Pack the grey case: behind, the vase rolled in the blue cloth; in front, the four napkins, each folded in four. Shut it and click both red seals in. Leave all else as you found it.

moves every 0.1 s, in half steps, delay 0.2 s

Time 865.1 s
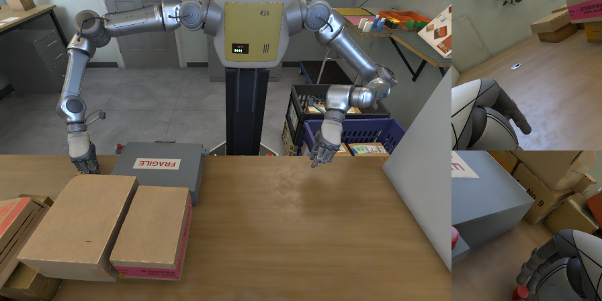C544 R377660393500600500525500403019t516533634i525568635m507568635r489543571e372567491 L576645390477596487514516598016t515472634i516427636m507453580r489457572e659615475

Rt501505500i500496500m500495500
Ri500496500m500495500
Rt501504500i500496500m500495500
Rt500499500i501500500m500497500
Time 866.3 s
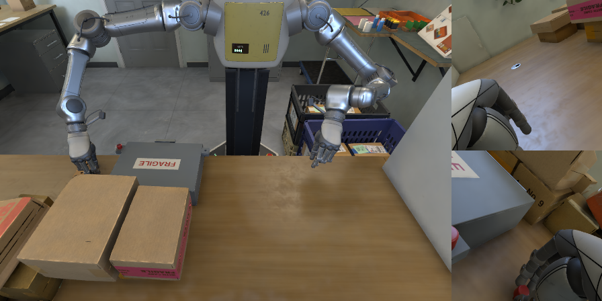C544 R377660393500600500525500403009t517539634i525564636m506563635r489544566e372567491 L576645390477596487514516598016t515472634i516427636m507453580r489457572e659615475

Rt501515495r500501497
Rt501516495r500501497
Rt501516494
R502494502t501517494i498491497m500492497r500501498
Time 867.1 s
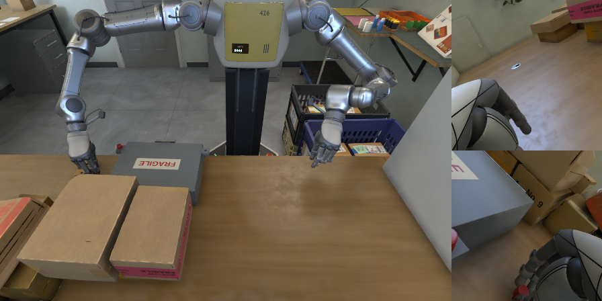C544 R377659393500600500525500403008t517539634i526564635m507562635r489546560e371566491 L576645390477596487514516598016t515472634i516427636m507453580r489457572e659615475

R502470500t501518493m499491496
R502466500t501519493
R504466502t501519493
R504462504t501519493i497489496
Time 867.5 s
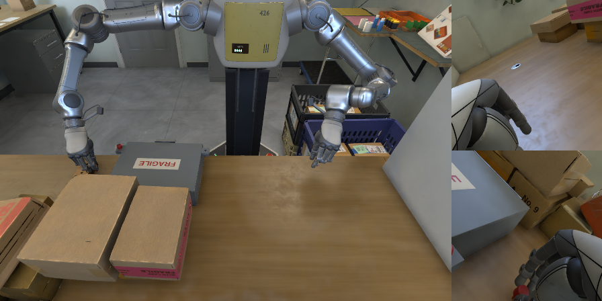C544 R377653393500600500525500403008t517539634i527564635m506562635r489547560e371561492 L576645390477596487514516598016t515472634i516427636m507453580r489457572e659615475

R506458504t501519493
R508452504t501519493
R510448504t501519493
R512444504t500519493
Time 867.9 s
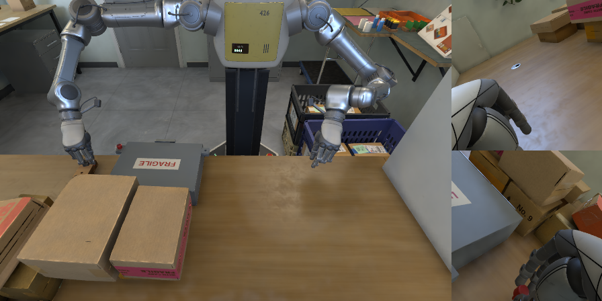C544 R378645394499600500525500403008t517539634i526564635m506561635r489547560e371555493 L576645390477596487514516598016t515472634i516427636m507453580r489457572e659615475

R514444504t500519493
R514446504t500519493
R510452504t500519493
R508462504t500519493
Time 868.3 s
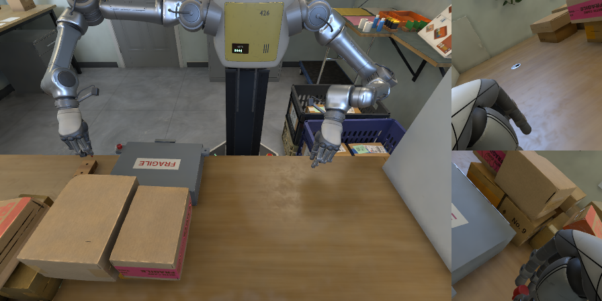C544 R380633394499600500525500403008t517539634i526564635m506561635r489547560e372546495 L576645390477596487514516598016t515472634i516427636m507453580r489457572e659615475

R506474504t500519493
Rt500519493
Rt500519493
Rt500519493
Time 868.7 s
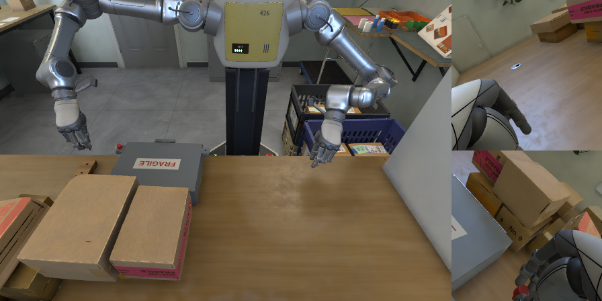C544 R381628394499600500525500403008t517539634i526564635m506561635r489547560e372542496 L576645390477596487514516598016t515472634i516427636m507453580r489457572e659615475

R502498502t499519493
Rt499519493
R502496504496500498500t499519493
R504496504492502496500t499518493
R506498506488504496500t499518493
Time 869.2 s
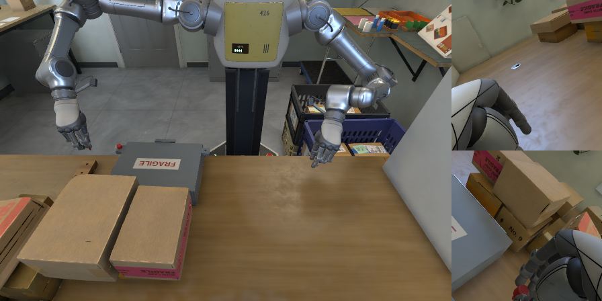C544 R381628394500600499525499403008t517539634i526564635m506561635r489547560e372542497 L576645390477596487514516598016t515472634i516427636m507453580r489457572e659615475

R508498508486504496500t499518493
R510498508482506494500t499518493
R514498508480506492500t499518493
R518502510482506494500t499518493
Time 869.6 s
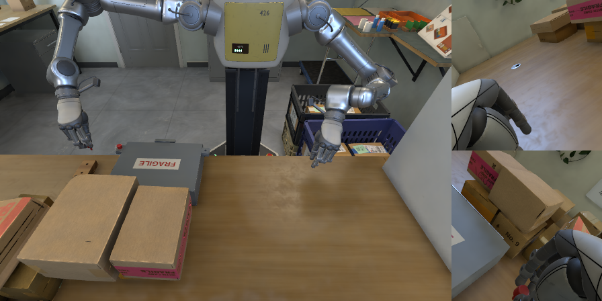C544 R383628395504599489522488403008t517539634i526564635m506561635r489547560e372541501 L576645390477596487514516598016t515472634i516427636m507453580r489457572e659615475

R520502510482506494500t498518493
R522500510480506494500t498518493
R522500510480506494500t498518493
R526498510480506494500t498518493
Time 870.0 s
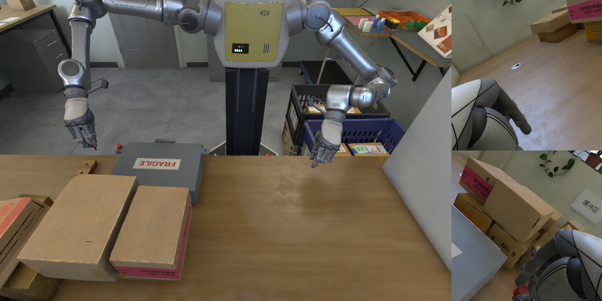C544 R387628395508597475516474405008t517539634i526564635m506561635r489547560e371548509 L576645390477596487514516598016t515472634i516427636m507453580r489457572e659615475

R528498508484506494500t498518493
R534498506494502498500t498518493
R542496502504498500500t498518493
R550496500508498502500t498518493
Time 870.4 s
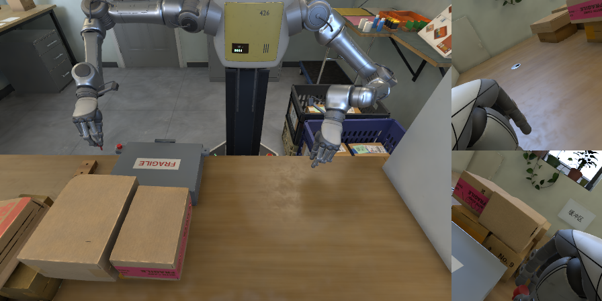C544 R393628396510593465512464407008t517539633i526564635m506561635r489547560e371559517 L576645390477596487514516598016t515472634i516427636m507453580r489457572e659615475

R556498500508498502500t498518494
R560496500508496502500t497518494
R562496502508496502500t497518494
R562496502508498504500t497518493
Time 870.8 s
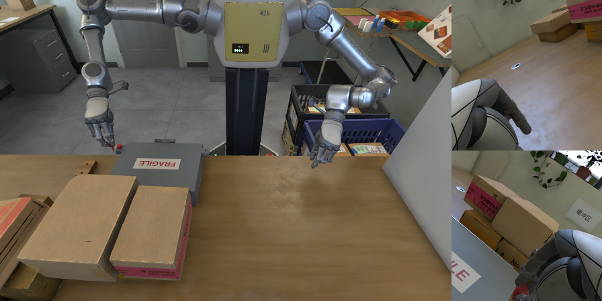C544 R404628396509595471514470406008t517539634i526564635m506561635r489547560e371551509 L576645390477596487514516598016t515472634i516427636m507453580r489457572e659615475

R562496502508498504500t497518493
R560496502508496502500t497518493
R560496502508494502500t497518493
R558498502508494504500t497518493
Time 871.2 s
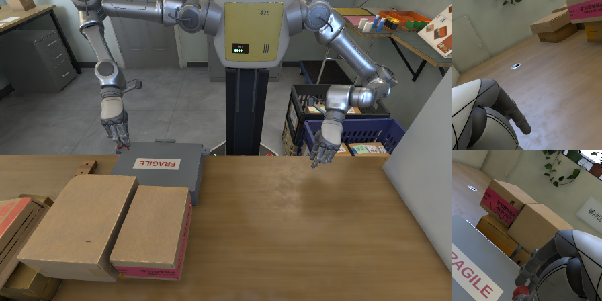C544 R417628396508597477517476404008t517539634i526564635m506561635r489547560e371548501 L576645390477596487514516598016t515472634i516427636m507453580r489457572e659615475

R558500502508492504500t497518493i498488496
R558502502508490504500t497518493m501493496
R558504502508490504500t496518493
R560504500508492504500t496518493
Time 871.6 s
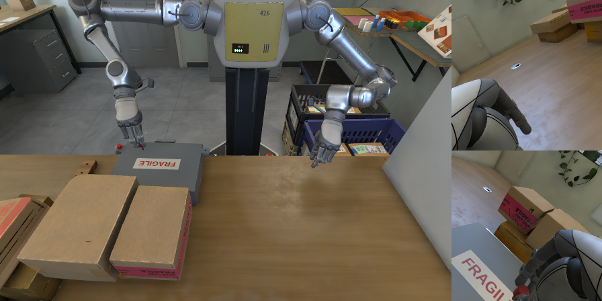C544 R430629396506598484523483404008t517539634i526563635m506561635r489547560e371552494 L576645390477596487514516598016t515472634i516427636m507453580r489457572e659615475

R560504500506492504500t496518494i497489496
R558504502506490504500t496518494
R556506502506490504500t496518494
R554504502508492504500t496518493
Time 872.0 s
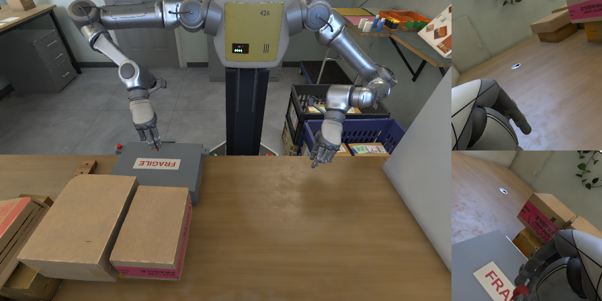C544 R442630396504599489530489405008t517539634i526563635m507562635r489547560e372560486 L576645390477596487514516598016t515472634i516427636m507453580r489457572e659615475

R552504502508492504500t496518493
R550504502506492504500t496518493m499492497
R550506506506492502500t496518493
R548504508504492502500t496518493
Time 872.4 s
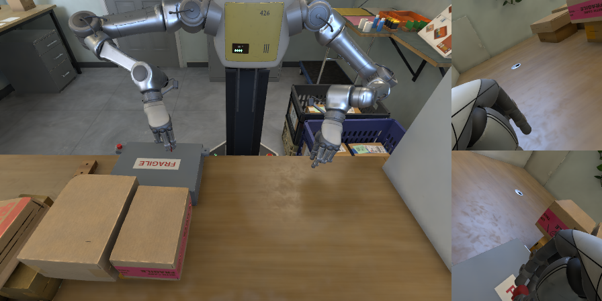C544 R454632396501600495536495407008t517539634i526564635m507562635r489547560e375567476 L576645390477596487514516598016t515472634i516427636m507453580r489457572e659615475

R546502510502492500500t496518493
R546504514502494500500t496518493
R546504518502494500500t496518493
R546502520500494500500t496518493
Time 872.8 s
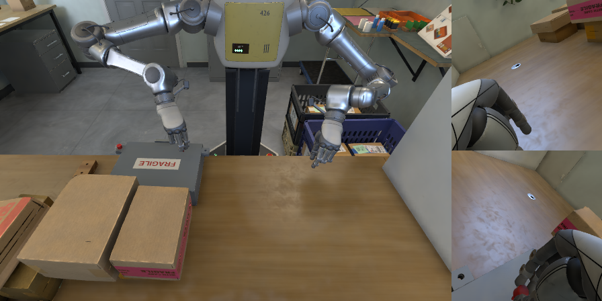C544 R464633398501600498541498409008t517539634i526564635m506562635r489547560e378573469 L576645390477596487514516598016t515472634i516427636m507453580r489457572e659615475

R544502522500494502500t496518493
R540504520502494502500t496518493
R536504520502494500500t496518493
R532504518502494500500t496518493
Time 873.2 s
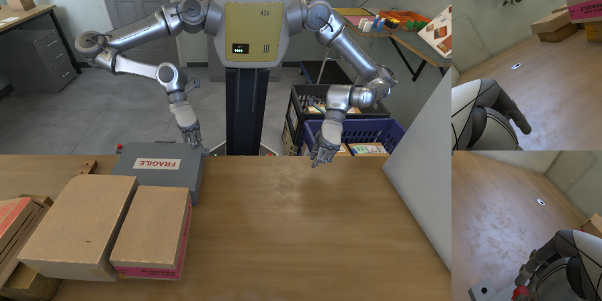C544 R473634401500600499545499411008t517539634i526564635m506562635r489547560e381579464 L576645390477596487514516598016t515472634i516427636m507453580r489457572e659615475

R526506514502494500500t496518493
R520506510t496518493e510506484
R514506508500498500500t496518493e508506488
R508506506t496518493
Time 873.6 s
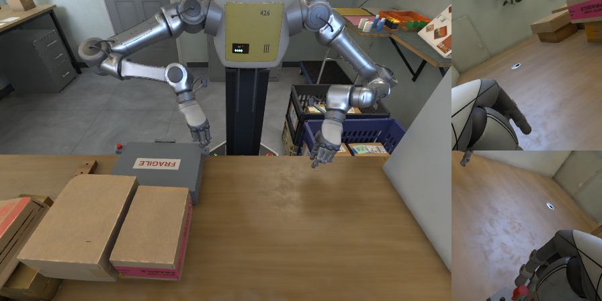C544 R479636404500600500549500413008t517539634i526564635m506562635r489547560e384582460 L576645390477596487514516598016t515472634i516427636m507453580r489457572e659615475

R506508506t496518493
Rt496518493
R502502502t495518493
Rt495518493
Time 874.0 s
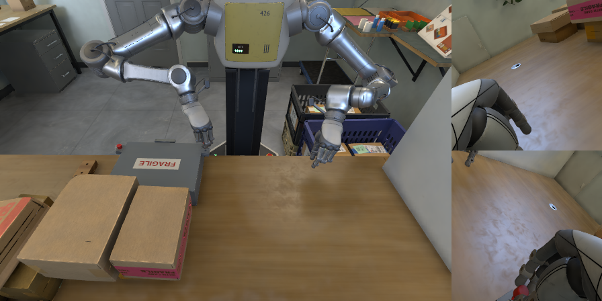C544 R481637405500600500549500413008t517539633i526564635m506562635r489547560e385584459 L576645390477596487514516598016t515472634i516427636m507453580r489457572e660615475

R500500502t495518493
Rt495518493
Rt495518493
Rt495518493
Rt495518493
R498498502t495518493
R498500502t495518493
Rt495518493
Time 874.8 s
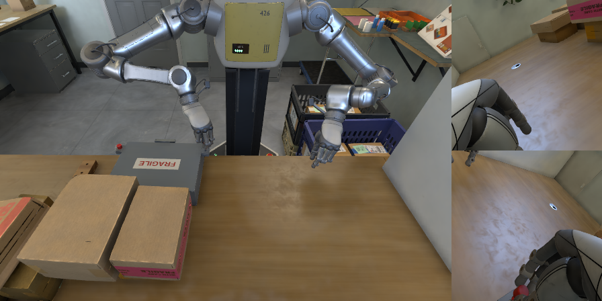C544 R481637405500600500549500413008t517539633i526564635m506562635r489547560e385584459 L576645390477596487514516598016t515472634i516427636m507453580r489457572e660615475

Rt495518493
Rt495518493
Rt495518493
R498498502498500500500t495518493
R496500504496500500500t495517493
R496502506494500498500t495517493
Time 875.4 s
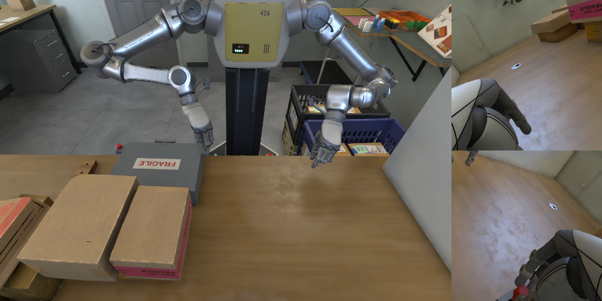C544 R480638405500600500549500413008t517539633i526564635m506562635r489547560e385584460 L576645390477596487514516598016t515472634i516427636m507453580r489457572e660615475

R498504506492500498500t494518494
R498504506t494518494
R500504504t494518494
R500506502t494518493
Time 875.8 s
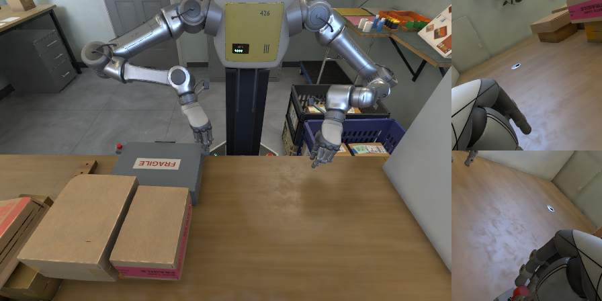C544 R480638405501600495549495413008t517538633i526563635m506561635r489547560e384586463 L576645390477596487514516598016t515472634i517427636m507453580r489457572e660615475

R500506502t494518493
R500506502t494518493
R500506502t494518493m500493496
R500504502t494518493
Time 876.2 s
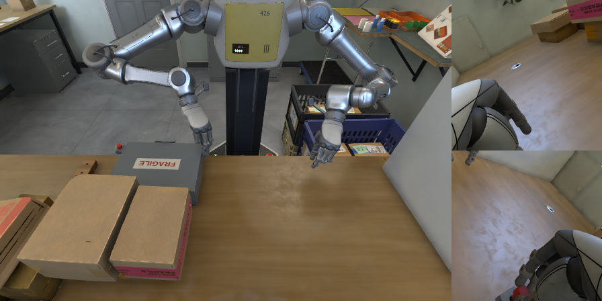C544 R480640406501600495549495413008t517539634i526563635m506561635r489547560e384587463 L576646390477596487514516598016t515472634i516427636m507453580r489457572e660615475

R500504500t494517493
R500504500t494517494
R500504502t494517494
R500506502t494517494
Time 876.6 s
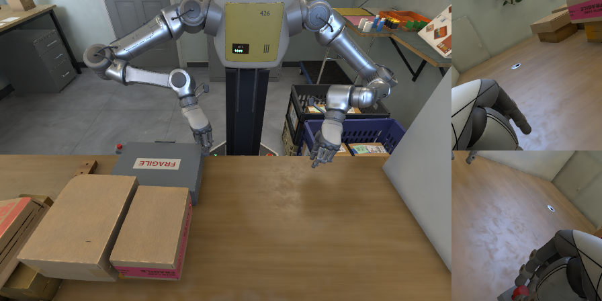C544 R480641405501600495549495413008t517538633i526563635m507562635r489547560e384588463 L576645390477596487514516598016t515472634i516427636m507453580r489457572e660615475

R500506502t494518494m500493497
Rt494518494
Rt494518494
Rt494518494
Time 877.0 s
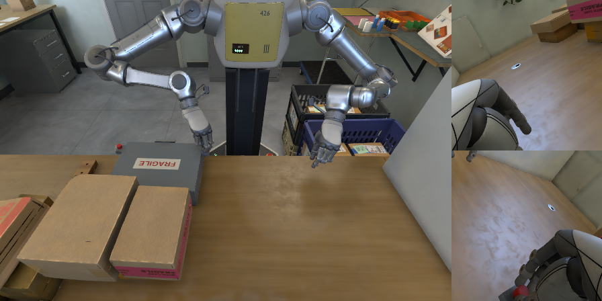C544 R480643405501600495549495413008t517538634i526563635m507562635r489547560e385589464 L576645390477596487514516598016t515472634i516427636m507453580r489457572e660615475

Rt494518493
Rt494518493
R498500502t494518493
Rt494517493i497488495
R500502502t494517494
